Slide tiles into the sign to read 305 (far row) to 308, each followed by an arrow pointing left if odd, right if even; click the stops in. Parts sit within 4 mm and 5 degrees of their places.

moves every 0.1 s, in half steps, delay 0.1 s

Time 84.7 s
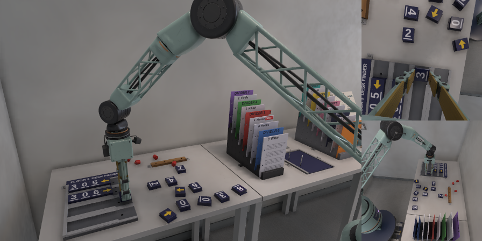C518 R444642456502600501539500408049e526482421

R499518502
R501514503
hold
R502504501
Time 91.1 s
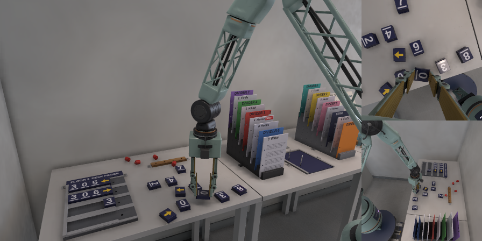C518 R523640459500600500600500496049e567451428

R380500495498418499500
R371502495500410500500
R369502495500408504500
R369502495500408504500
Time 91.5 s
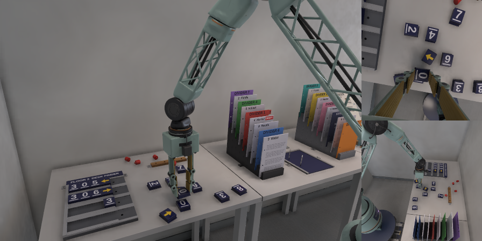C518 R500639458503600500585498552049e557456425

R369502495499406506500
R367502494499406506500
R366502496499406506500
R367502494500408504500
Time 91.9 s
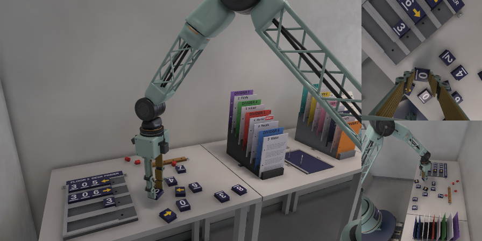C518 R469639457502600500527500596049e540468422

R370506496500410504500
R377510496499414506500
R407520497499434506500
R441528498500458507500
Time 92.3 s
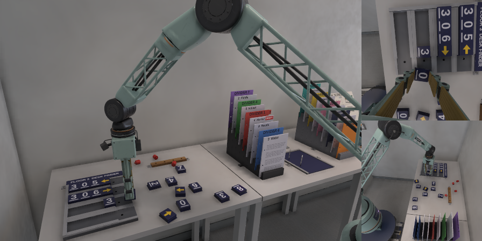C518 R447640456503600499473501596049e530478422

R472530500501480505500
R492524502
R499520502
R502512501
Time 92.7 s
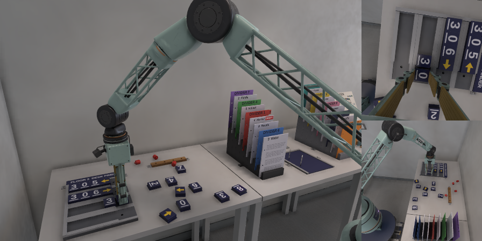C518 R442646456501600500460500592049e524484422

R500508500
hold
hold
R490504497
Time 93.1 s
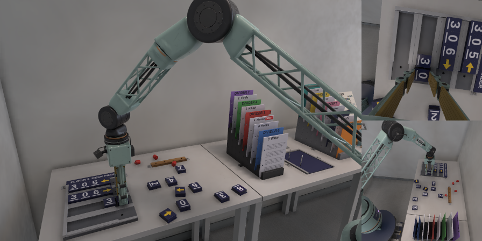C518 R442646456500600500461500592049e524484422

R478504490500502500500
R459504483
R446504478
R450504478
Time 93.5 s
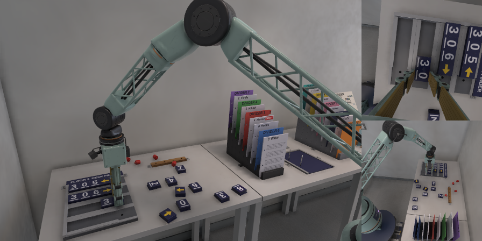C518 R436646454500600500461500592049e522487421

R465504484
R483504493
hold
hold
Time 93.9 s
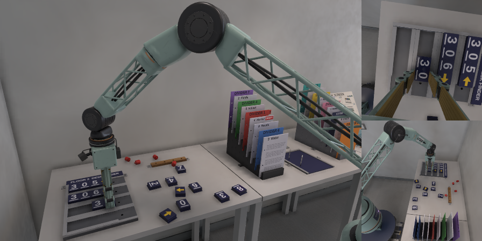C518 R430646451500600500461500592049e518491419

hold
R500504500500500500510
hold
hold
hold
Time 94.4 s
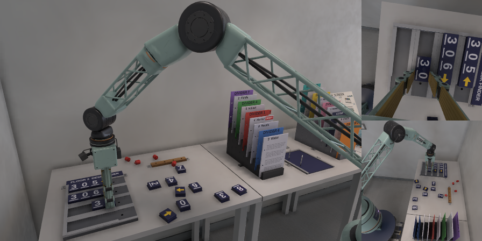C518 R430646451500600500461500592049e518490419

hold
hold
R502496501
R503482502
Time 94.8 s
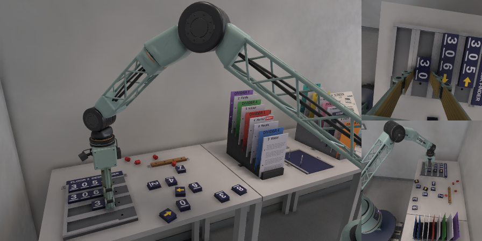C518 R430647451500600500461500592059e518490419

R514472515
R533472535
R556482558500502500500
R578492577498504499500
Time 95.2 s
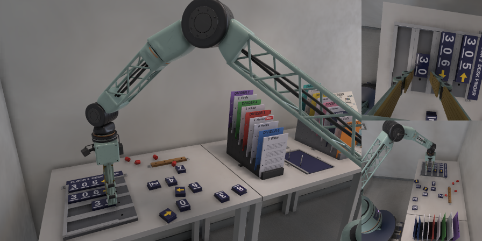C518 R434642456500600501461499592059e523485422

R588496591498504499500
R591500594
R590500592501504498500
R592500593
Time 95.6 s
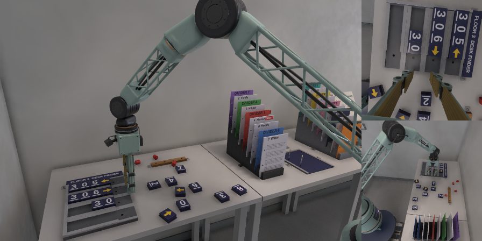C518 R450641472499600499463500593059e531481431

R592498593502504497500
R592500593502504497500
R590500592501504498500
R589498593501504498500
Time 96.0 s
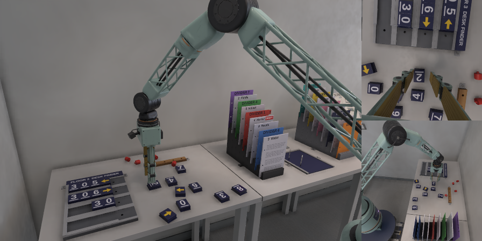C518 R468641490499600500466500594059e541477442

R589500593
R590500592502504497500
R589504589502504497500
R583510585502504497500
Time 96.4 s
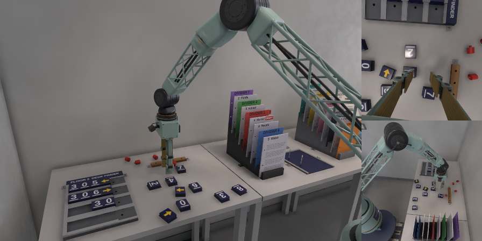C518 R487641510499600499468500595059e552476453

R567516569
R543520546
R520516521
hold
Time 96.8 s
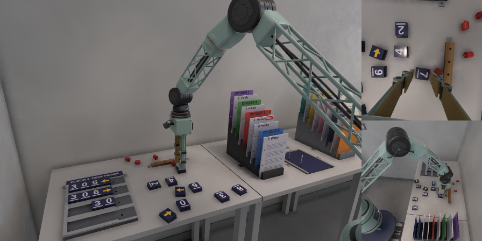C518 R501644524499600499470501595059e560478464

hold
hold
hold
R500510500500502500500
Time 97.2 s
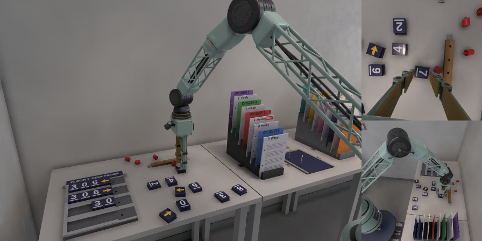C518 R502645525500600500470500595059e559478463

R503518499
R503524499
R502520501
R500514500
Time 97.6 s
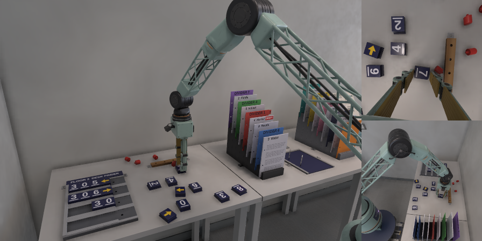C518 R502648525500600500471500596059e558480465

hold
hold
hold
R500500500500500500460
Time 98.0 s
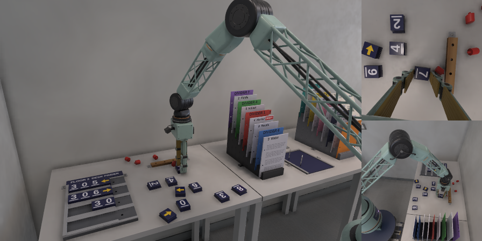C518 R502649525500600500471500596059e558480465

R500500500500500500460
R500500500500500500460
R500500500500500500460
R500500500500500500490
R500500500500500500490
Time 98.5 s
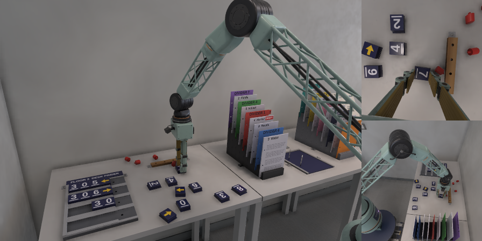C518 R502649525500600500471500596049e558480465

R500498500500500500490
R500484500
R498470499
R493454492
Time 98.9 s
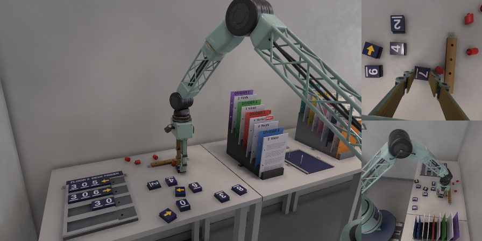C518 R502647525500600500471500596049e558480464

R481452477
R456464449500498500500
R431486423501496498500
R418502406501496498500
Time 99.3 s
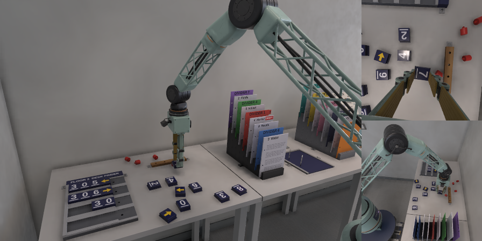C518 R496639518499600500470500595049e559474459

R413500399500496500500
R411500398499494502500
R411500398496494502500
R411500398496496502500
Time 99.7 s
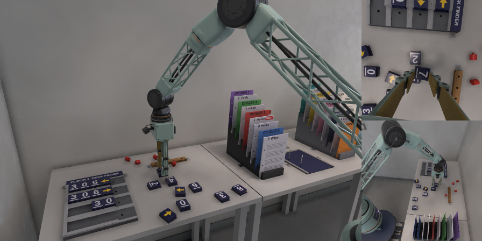C518 R478640497501600502467499594049e548474446

R411500398496496502500
R410502397497496501500
R411502398497494501500
R410502399498494503500
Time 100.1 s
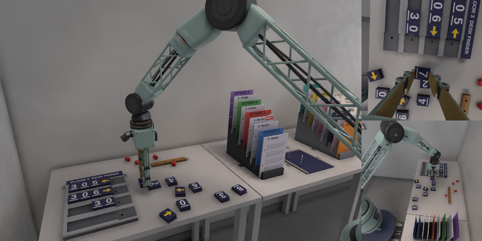C518 R458640473502600501464500593049e535477431

R416506405
R433518424498498503500
R456528449
R477528475496498502500
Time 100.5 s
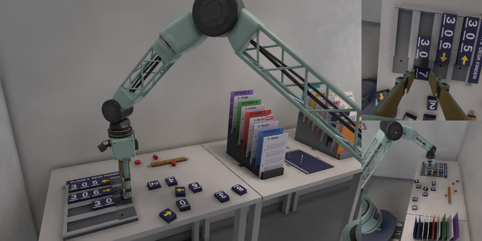C518 R444643457501600501462499592049e526482422

R494524494
R501520503
R502514504
R502508501
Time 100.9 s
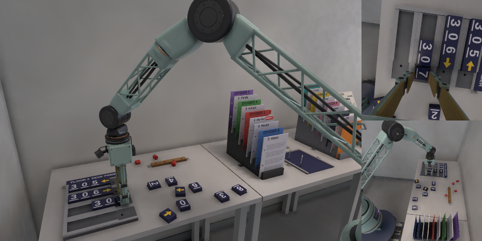C518 R443646457500600500461500592049e524484422

R500506500
hold
hold
R491506495
R478504490
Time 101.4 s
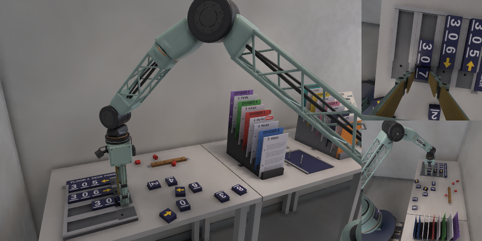C518 R443646456501600500461500592049e524485422

R459504483
R449504480
R454504480
R465504484
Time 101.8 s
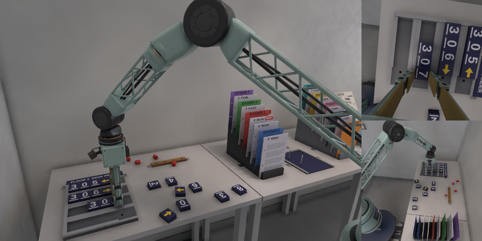C518 R436646454501600500461500592049e521488421

hold
R494504499
hold
hold
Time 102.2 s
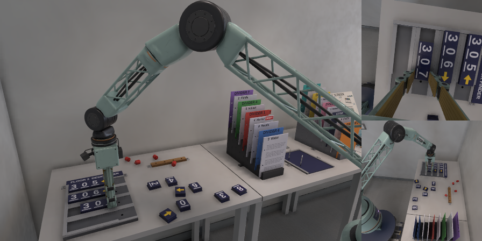C518 R432646452500600500461500592049e519490419

R500504500502500501510
hold
hold
hold
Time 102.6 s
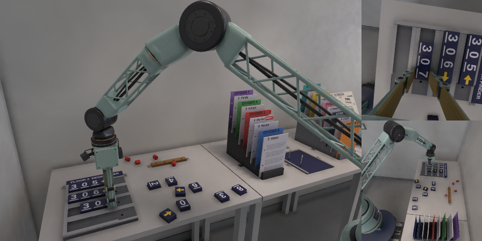C518 R432647452500600500461500592059e519490419

R500496500
R502486501
R515476506500502500500
R540470514500506500500
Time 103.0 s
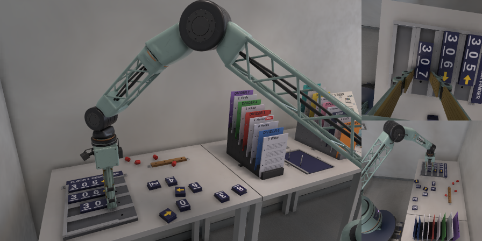C518 R432646452500600500461500592059e519489419

R573478526500510500500
R600488535500512500500
R615498541498514499500
R619498541498516499500
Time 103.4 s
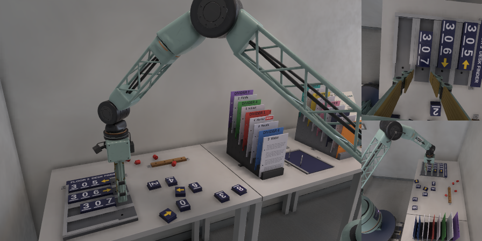C518 R445641456499600501467499594059e528480421

R619500541499518497500
R620498540499516497500
R619500541500516496500
R621500542500516496500
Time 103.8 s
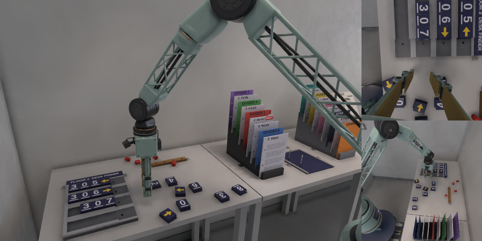C518 R469641465498600500478499598059e541470427

R616502539500516496500
R610508538500514496500
R589516531499512495500
R557520521500508496500
